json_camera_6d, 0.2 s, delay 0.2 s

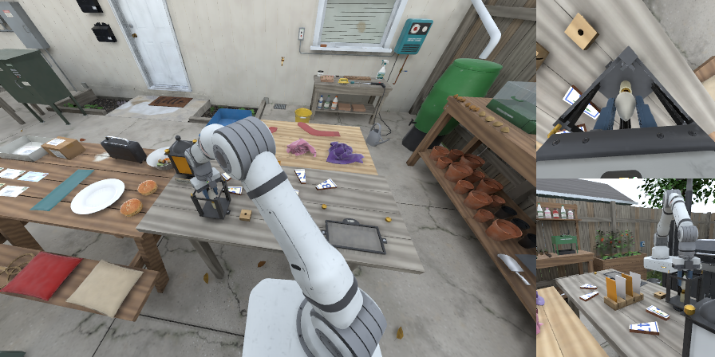R -255 72 805, -1 69 72, -74 48 -47, 32. Base. Camera 760, 0 -69 -72
{"arm": {"position": [-0.255, 0.072, 0.805], "rotation": [0.675, 0.539, -0.504, -0.738, 0.485, -0.470], "gripper": 0.032}, "base": [0.000, 0.000, 0.000]}

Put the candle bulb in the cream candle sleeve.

{"arm": {"position": [-0.256, 0.080, 0.813], "rotation": [0.675, 0.540, -0.503, -0.738, 0.483, -0.472], "gripper": 0.029}, "base": [0.000, 0.000, 0.000]}
